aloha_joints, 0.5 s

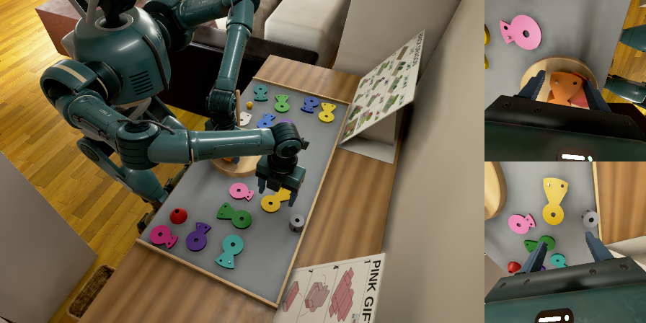R joints 101 20 -107 57 -75 86 -52, 600 -163 868, 0 -3 -100, 100 -5 0, 75. L joints 118 -3 -123 94 -59 58 -21, 390 -57 819, 0 1 -100, -98 19 0, 74. Torso joints 268. Base. Camera 714 -606 1564, -27 57 -78, 90 43 -1
[2.060, -0.059, -2.146, 1.639, -1.030, 1.013, -0.371, 0.67, 1.767, 0.341, -1.866, 0.994, -1.311, 1.499, -0.903, 0.68, 0.268, 0.000, 0.000, 0.000]

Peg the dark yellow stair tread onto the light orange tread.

[2.087, -0.071, -2.106, 1.543, -0.964, 1.098, -0.445, 0.67, 1.767, 0.341, -1.866, 0.993, -1.311, 1.499, -0.903, 0.68, 0.268, 0.000, 0.000, 0.000]
